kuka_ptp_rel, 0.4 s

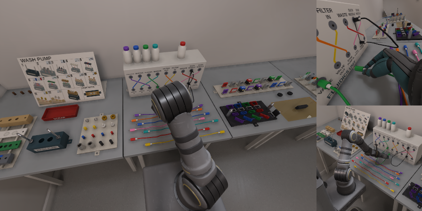R joints -28 36 -18 118 77 -39 41, 562 -30 63, 81 2 -59, -1 -100 -5, 0, tips 12 30 105, 14 45 106, 5 37 56. Torso joints 569. Base. Head -10 51. Camera 15 146 675, 62 -11 -78, -17 -98 0

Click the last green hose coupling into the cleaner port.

PTP_REL {A1 -4.89, A2 -5.30, A3 5.95, A4 -8.64, A5 20.67, A6 -13.53, A7 -19.46}
SET_index({index_x 0.0, index_y -1.1, index_z -1.0})
